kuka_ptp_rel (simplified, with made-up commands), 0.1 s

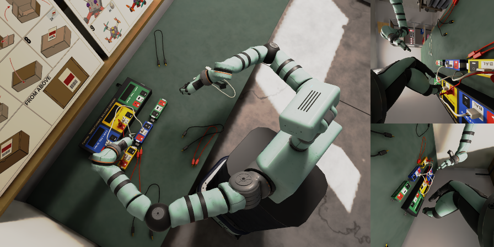R joints 76 36 -53 108 -148 74 141, 520 42 213, 64 0 -77, 0 100 0, 10, tips 12 23 105, 13 56 106, 6 36 62. L joints 62 79 -63 71 -51 76 27, 555 368 140, 55 -26 -80, 30 95 -11, 13, tips 13 -21 104, 13 -57 105, 6 -36 62. Torso joints 260. Base. Camera 161 549 1333, 20 -32 -93, -73 -68 8

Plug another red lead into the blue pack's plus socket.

R: GRIP(10.7)
L: PTP_REL {A1 1.76, A2 0.35, A3 -1.70, A4 -1.22, A5 -3.21, A6 5.99, A7 -2.72}
